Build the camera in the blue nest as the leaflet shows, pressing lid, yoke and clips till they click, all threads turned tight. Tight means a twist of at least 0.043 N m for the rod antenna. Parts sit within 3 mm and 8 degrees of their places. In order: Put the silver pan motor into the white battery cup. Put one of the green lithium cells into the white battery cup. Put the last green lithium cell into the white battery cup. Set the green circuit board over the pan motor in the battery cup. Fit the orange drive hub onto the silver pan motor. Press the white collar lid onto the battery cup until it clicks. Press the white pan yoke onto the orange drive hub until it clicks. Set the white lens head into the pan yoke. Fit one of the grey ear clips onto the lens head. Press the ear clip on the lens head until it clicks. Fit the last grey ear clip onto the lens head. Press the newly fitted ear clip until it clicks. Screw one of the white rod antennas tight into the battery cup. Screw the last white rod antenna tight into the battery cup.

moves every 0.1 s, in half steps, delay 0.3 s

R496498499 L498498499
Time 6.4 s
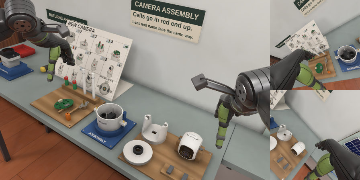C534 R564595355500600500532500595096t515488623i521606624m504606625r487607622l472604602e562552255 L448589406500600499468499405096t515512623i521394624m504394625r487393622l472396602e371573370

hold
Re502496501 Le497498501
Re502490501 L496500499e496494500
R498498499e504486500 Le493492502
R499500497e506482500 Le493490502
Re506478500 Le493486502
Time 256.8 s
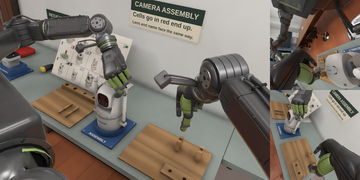C534 R539592358502600500497500600024t515520625i515574626m506544574r490541566l479539559e556558261 L499602401557582498503500600010t515471624i515435625m506457574r490459565l478461559e405570435

hold
hold
L496498499
hold
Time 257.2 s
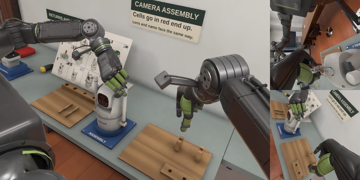C534 R539592358502600500497500600024t515520625i515574626m506544574r490541566l479539559e556559261 L499602401565576499502501600010t515471624i515435625m506457574r490460566l479461560e398573434

L497498497
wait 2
Li500501500
L501498498t499496500i500505500
L501498496
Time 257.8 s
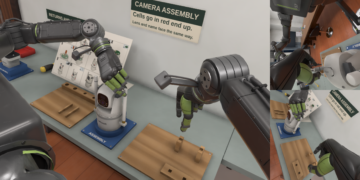C534 R539592358502600500497500600024t515520625i515574626m506544574r490541566l479539559e556559261 L499602400565576498502501600010t515471624i515435625m506457574r490460566l479461560e398573434

Lt500496500i501505500
Lt500496500i500505500
Li500505500
Lt500501500i500505500
Lt501495499i501506498
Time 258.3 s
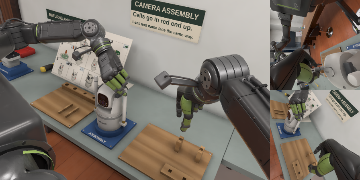C534 R539592358502600500497500600024t515520625i515574626m506544574r490541566l479539559e556559261 L499602400565576499502501600004t515468624i516440625m506457574r490460566l479461560e399573434

L500498500500504500500t502483494i503516493m500500497r500500498l500500498
L499498502500514500500t504473489i505524488r500500497
L499498502501526498500t503472488i505525487m500500497l501500497
L499498504501534498500t503472488i505526487m500500497r500500497l501499497
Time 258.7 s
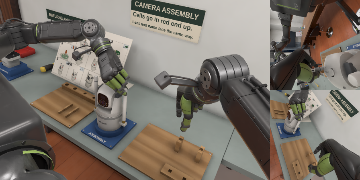C534 R539592358502600500497500600024t515520625i515574626m506544574r490541566l479539559e556559261 L499602400565576498502501600003t515468624i516443626m506457574r490460566l479461560e399573434

L499496504500536500500m500500497r500500497
L499496502502534501500m500500497l500500498
L499498502502532501500t502476490i504523489m500500497r500500497l500500498
L499498502500534500500t500484495i502515494m500500497l500500498
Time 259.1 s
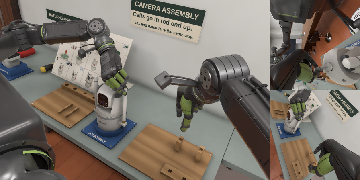C534 R539592358502600500497500600024t515520625i515574626m506544574r490541566l479539559e556559261 L499602400564576487519500598000t515465624i516444625m506457571r490460563l479461557e403575434

L501498503500534500500t500488497i502512496m500500497r500499497l500499498
L501498503502534501500t500488496m500500497l500499498
L501498503502534501500t500486495i503516494m500500497r500499498l500499498e549490491
L501498503500534500500t499484494i503520492m500499498
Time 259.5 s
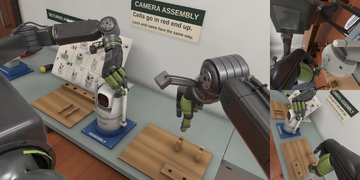C534 R539592358502600500497500600024t515520625i515574626m506544574r490541566l479539559e556559261 L499602401559576472543500590000t516465624i516444625m506456567r490460559l479460554e412576434

L500498500500532500500t499486495i503518492m500499498r499499499l500499499
L498498499502520501500t498485494i503520491
Lt498482493i504523490r499499499
L496498499500500500500t499479492i505525489r500498499
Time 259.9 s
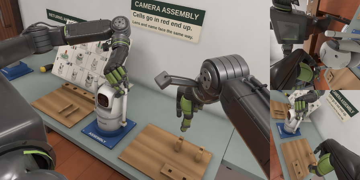C534 R539592358502600500497500600024t515520625i515574626m506544574r490541566l479539559e556559261 L500602401550576458565500576000t517464624i516442626m506456563r490459557l478459552e422574432

Lt499478491i505526488
Lt499482493i504521491r500499500
Lt499494498i501507498r500501500
L498500499t500501500i500499500
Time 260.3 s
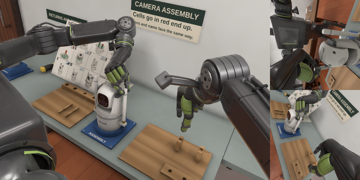C534 R539592358501600500497500600024t515520625i515574626m506544574r490541566l479539559e556559261 L500602401546576454571500570000t517464624i516443626m506455562r490458556l478458551e426574431

Lt500503500i500497500
L497500497500496500500t500505500i500495499
L496500494500470500500t499507500i500493499m500501505r500500503l501502502
L492498493500440500500t498507501i499495500m500501504r500501504l500501503e422502519
L490496492500428500500t498502500m500501508r500502507l501502506
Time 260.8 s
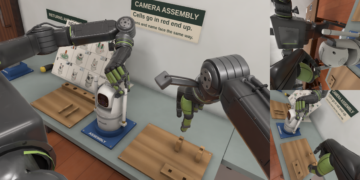C534 R539592358502600500497500600024t515520625i515574626m506544574r490541566l479539559e556559261 L500602401546576454571500571003t517466624i516441626m506455562r490458556l478458551e425574431

L490496492500430500500t499499500m500500504l500501504
L496498494498456499500i500501500m500500503r500500504
Lm500500502r500500502l500500502
L501498498m500500502r500500502
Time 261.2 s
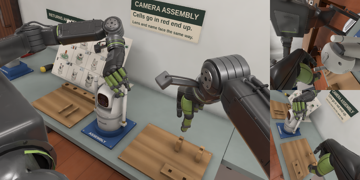C534 R539592358501600500497500600024t515520625i515574626m506544574r490541566l479539559e556559261 L500602400558577473542500591013t516473624i515434626m506457567r490459560l478460554e412575434

Lm500500502r500500502
Lt500497501i501506500m500500504l501500502
L496496499501498498500r500500501
L498496499t499496500i500506500
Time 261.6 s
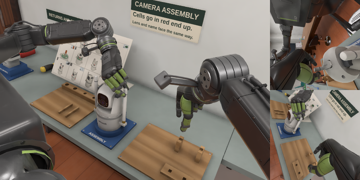C534 R539592358502600500497500600024t515520625i515574626m506544574r490541566l479539559e556559261 L500602400563576484523501597010t515471624i515435626m507457571r490460564l478461558e405575434

L500498500502500501500t499494500i500506500
Li500506500
Lt500499500i501504500
Lt501490496i502512495m500500498r500500499l500500499
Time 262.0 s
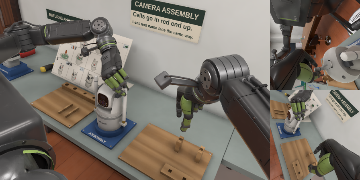C534 R539592358502600500497500600024t515520625i515574626m506544574r490541566l479539559e556559261 L499602400563576485523500597005t515469625i516440626m507457575r490460566l479461560e405575434

Lt502479491i504521490m500500497r500500497l500500497
L498498499500502500500t503471487i505527486m500500497
L497498501500516500500m500500497r500500497
L497498503501530498500m500500497r500500497l501500498
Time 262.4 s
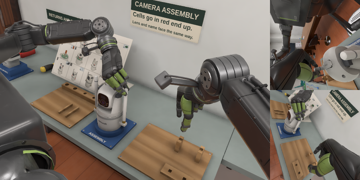C534 R539592358502600500497500600024t515520625i515574626m506544574r490541566l479539559e556559261 L500602400563577485523500597002t515467625i516443626m507457574r490460566l479461560e405575434

L499498504500536500500m500500497l501499498
L501498503500536500500m500500497r500500497l501499498e547494495
L501498503500536500500t502474489i505528486m500500497r500500497l500500498
L499498504500536500500
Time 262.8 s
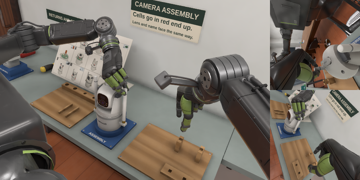C534 R539592358502600500497500600024t515520625i515574626m506544574r490541566l479539559e556559261 L500602400561576478534500594000t516465624i516444625m507457570r490460562l479461557e409576434

L500498504502536501500t500475490m500500497r500499497l500500498
L501498503502534501500
L500498500500522500500
Lm500499498r499499499l500499499
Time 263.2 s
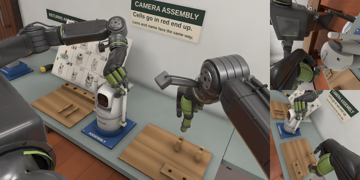C534 R539592358502600500497500600024t515520625i515574626m506544574r490541566l479539559e556559261 L500602401553576462558500582000t518464623i516443626m507457567r490460559l479460554e419575432

hold
hold
Lt499488496i503516494
Lt500499500i500501500m500501501r501500500l500501500
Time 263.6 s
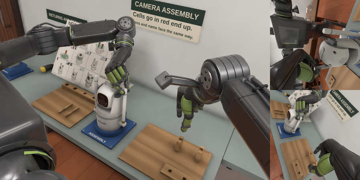C534 R539592358501600500497500600024t515520625i515574626m506544574r490541566l479539559e556559261 L500602401546576454570500571000t518463624i516442626m507456565r490459557l479460552e425574431

Lt500502500i500498500
Lt500504500i499496500
Lt499510500i499492499m500500502r500501502l501500502
Lt498510500i500492498m500500504r499500504l501502503
Lt498506500i500495499r499501503l501501505
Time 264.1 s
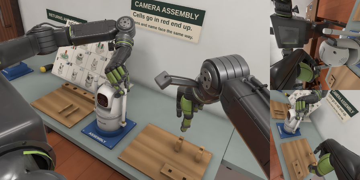C534 R539592358502600500497500600024t515520625i515574626m506544574r490541566l479539559e556559261 L500601401546576455570500571001t518464624i515440627m507456564r490458557l478459552e425574431

Li500499500m500502504r500501506
Lt499499501m500502504l500501503
Lr500500504l500500502
L498486499i500501500l500500502
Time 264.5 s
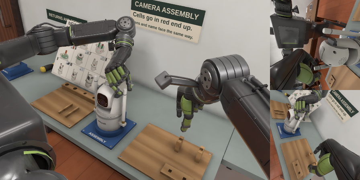C534 R539592358501600500497500600024t515520625i515574626m506544574r490541566l479539559e556559261 L500602401546576454570500571015t517474624i515432625m507456568r490459560l479461555e426574431

L498462499t499500500m499499502r500500502e506476500
L489444502504490501500r500500501
L474442507508474507500
L461452513510456513500m500499501
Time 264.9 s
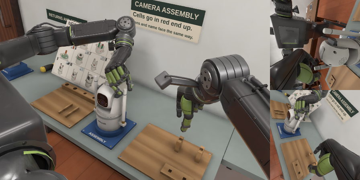C534 R539592358501600500497500600024t515520625i515574626m506544574r490541566l479539559e556559261 L500601401546576454570500571013t516473625i515432626m507459571r490460565l479461558e426574431

L451470515511444517500m500499501
L448482518507438520500e414478512
L449484521507436520500m500499501e412476507
L452486520505436521500e420480501
